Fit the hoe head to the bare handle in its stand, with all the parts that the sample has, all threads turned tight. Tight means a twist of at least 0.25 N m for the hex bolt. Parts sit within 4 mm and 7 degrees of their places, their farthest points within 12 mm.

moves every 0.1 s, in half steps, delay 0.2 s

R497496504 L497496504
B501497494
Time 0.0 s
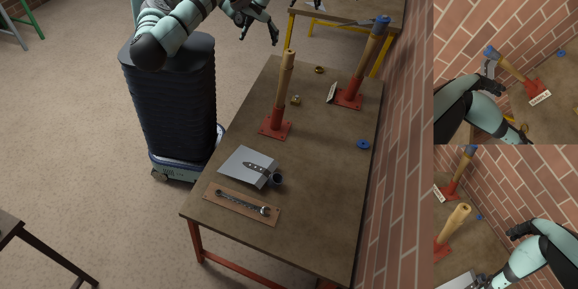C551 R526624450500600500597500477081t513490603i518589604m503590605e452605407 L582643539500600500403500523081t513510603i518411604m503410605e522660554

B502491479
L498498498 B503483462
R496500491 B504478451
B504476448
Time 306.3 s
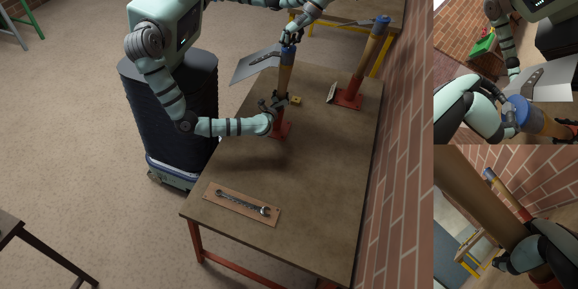C551 R557705482495500600600500505009t513529605i518557605m503544606e463701438 L557646472500600500590500544006t515474590i515449592m506463553e553634539

Rt501507497i500495499m500497498 L499498504500496500500t500499500i500501500
Rt502515493i500489497m501494496 L499498504500482500500t500501500i500499500
Rt502519491i499486496m501492496 L499498504500458500500t500502500i500498500
Rt501514494i499490497 L499498504500432500500t500503500i500498500e513542537
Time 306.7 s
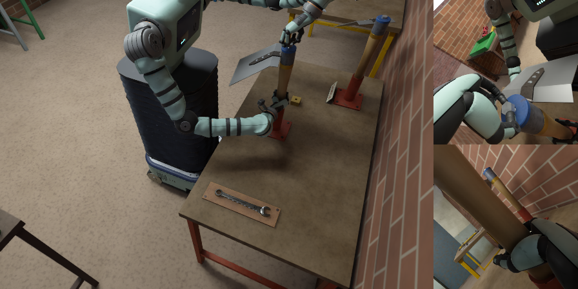C551 R557705482495500600600500505000t514536603i518553604m503541604e463701438 L557646472500600500586500550007t515475590i515448592m506463553e553635540

Rt500510496i500495498m500495497 L499498504500408500500t500503500i500497500
L499498504498394500500t500503500i500496499
L497496504498390500500t500501500e514512554
Rm501498499 L498496502498392502500
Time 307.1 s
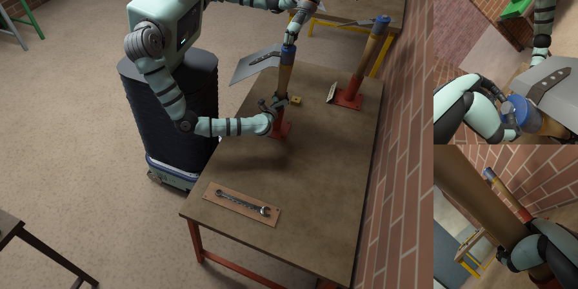C551 R557705482495500600600500505000t514539601i518548603m503537603e463701438 L557646473501600500537499593013t515478590i515444592m506463553e557642552

L498498502498392502500m500500503
L496498501500390500500m500500505e505448507
L496496501500390500500i499500500m500500505
L496496499498390502500m500500505
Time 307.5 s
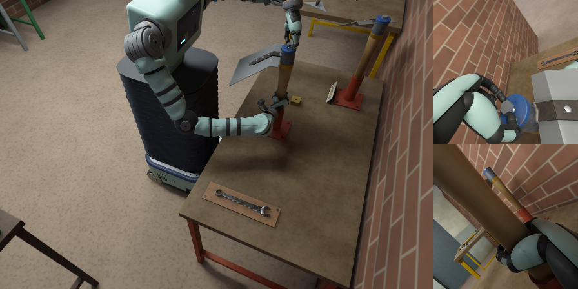C551 R557705482495500600600500505000t514539601i518548603m504538603e463701438 L557646473501600500455500589014t515479590i515442591m506463556e559636558

L496496499498390502500m500500504
L498496502500390500500
L498494502500390500500m500500502
L496496499500394500500
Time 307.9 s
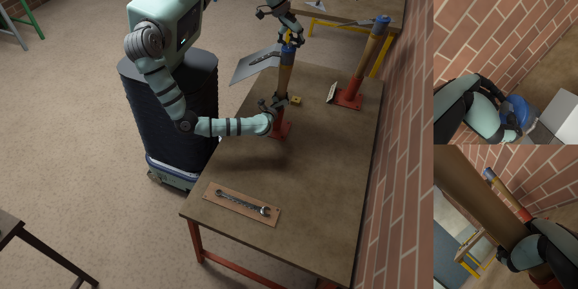C551 R557705482495500600600500505000t514539601i518548603m504538603e463701438 L557646473500600500403500526014t515479590i514442592m506463561e554612551

L496496499500400500500e412394430
L498494502498426498500e419418443
L500490502498466498500
R500496502498500500500 L499496504
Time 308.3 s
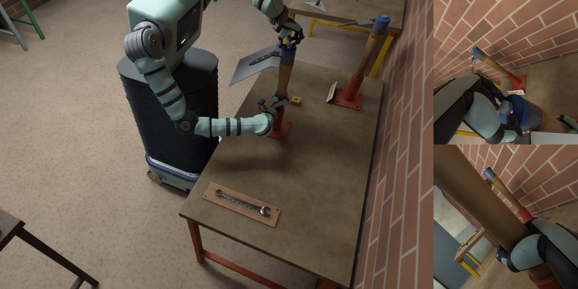C551 R556705482495500600600500505000t514539601i518548603m504538603e463701438 L557646472500600500410500456013t515479590i514442592m506463562e537590536

L499500504500500500500
L499498504
Rt499509496m500496498 L498498502500502500500t500495500i501505500
L498498502500506500500e500498502
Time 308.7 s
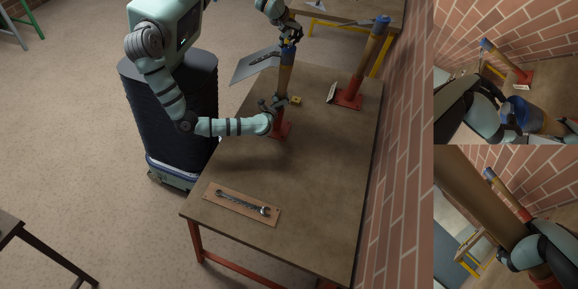C551 R557705482495500600600500505000t514539601i518548603m504538603e463701438 L557646473500600500412500453013t515479590i514442592m506463562e536589536

L500498502500520500500i501505500e504494513
L499496504500542500500i500505500
L499496504500568500500t500501499i500502499
L500498502500592500500t500497498i501506497m500500498
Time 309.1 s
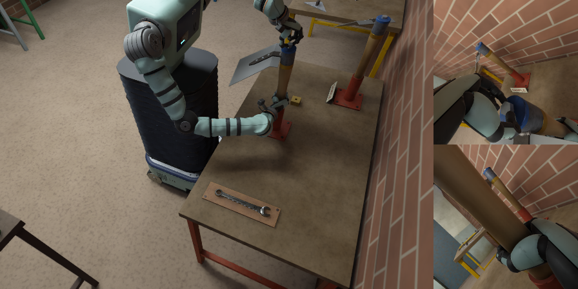C551 R557705482495500600600500505000t514539601i518548603m505538603e463701438 L557646472500600500407500464007t515475591i515446592m506463562e536588537

L498498502500606502500t500491495i502510494m500500497e578586580
L497498504500610502500t500490495i502511494
L499498504500608500500t501490496i502513494m500500497
L500498502500608500500m500500497
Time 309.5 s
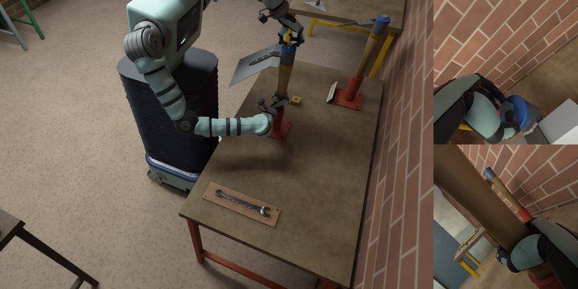C551 R557705482495500600600500505000t514539601i518548603m505538603e462700438 L557646473499600500410499544006t515474590i515447591m506463560e553604556

R498496500 L500498502500610500500
L500498502498610500500t501489495m500500497
L498498500500610500500e509574494
L498498500500610502500
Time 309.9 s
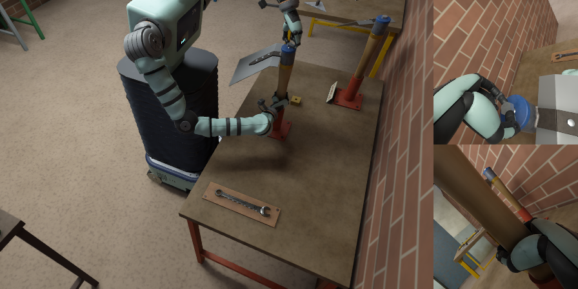C551 R557705482495500600600500505000t514539601i518548603m505538603e463700438 L557646473501600501463500593006t515474590i515448592m506463557e558618565

L498498498500610502500m500500498
L496498497502610500500
L494498499502608500500
L494498497500602502500m500499499
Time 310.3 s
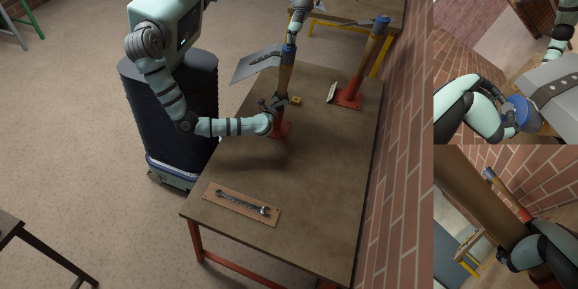C551 R557705483495500600600500505000t514539601i518548603m505538603e463701438 L558646473501600500554499584006t515474590i515448592m506463554e558631556

Rt498509496 L496498497500576500500
L496498499500534500500
L496498501502508500500
hold
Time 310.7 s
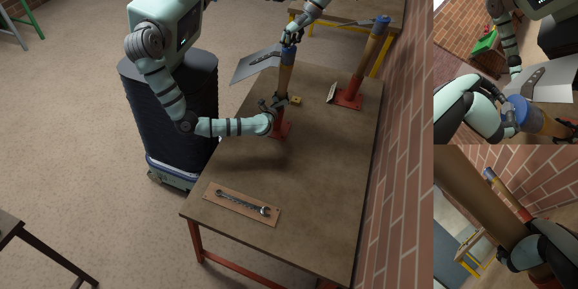C551 R557705482494500600600500506000t514539601i518548603m505538603e463701438 L557646472500600499589501545006t515474590i515448592m506462553e555628543

hold
L500498502500498500500t500495498i501507497
L500498502500492500500t500500499i500501500
L500498502500472500500t500501500i500499500
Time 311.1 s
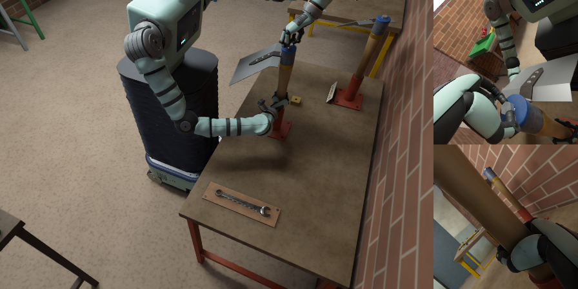C551 R557705482495500600600500505000t514539601i518548603m505538603e463701438 L557646472500600499589500545006t515474590i515448592m506462553e554627543

L498498502500450500500t500502500i500498500
L499498504502426500500t500503501i500498500
L499498504500408500500t500503500i500498499
L497498504498400500500i499497499
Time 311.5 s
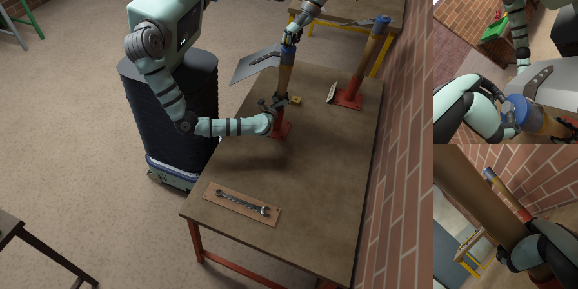C551 R557705482495500600600500505000t514539601i518548603m505538603e463701438 L558646472501600500574499568009t515475590i515446593m506462553e556629548

L497496504498400502500i499497499e508488554
L496496501498400502500
L496498501498402502500t500501500i500499500m500501504
L496498501500402502500m500501506
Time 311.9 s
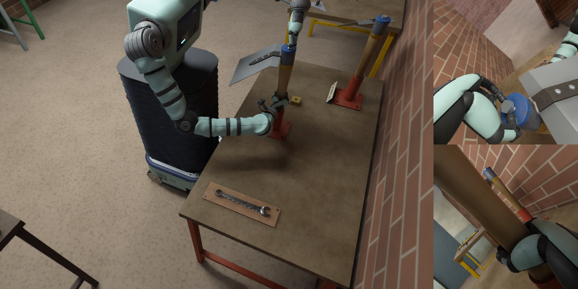C551 R557705482495500600600500505000t514539601i518548603m505538603e463700438 L558646473501600500497500600013t515478590i514442592m506462553e559626565

Rt497508497i500495499 L496496501500400500500m500501506
L496496499498400500500i500501500m500500505
L496496499498400500500m500500504
L496496499500400500500
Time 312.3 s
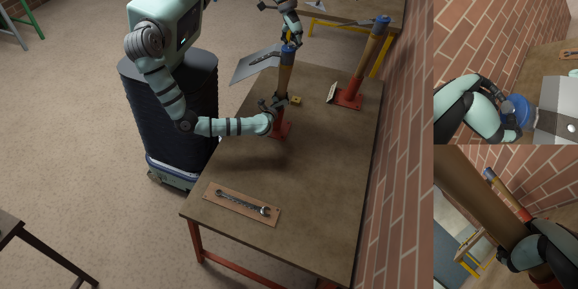C551 R557705482495500600600500505000t514539601i518548603m505537603e463700438 L557646473500600500429500570014t515479590i514442592m506464560e556611562

L496494501500400500500
L496496501500400500500
L496496501500402500500
L496496499500408500500
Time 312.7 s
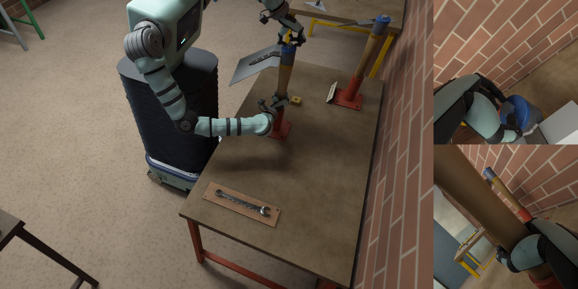C551 R557705482495500600600500505000t514539602i518548603m505537603e463700438 L557646473500600500400500501013t515479590i514442592m506464562e545594547

L496496499500418500500
L496494501500450500500e454484452
hold
hold
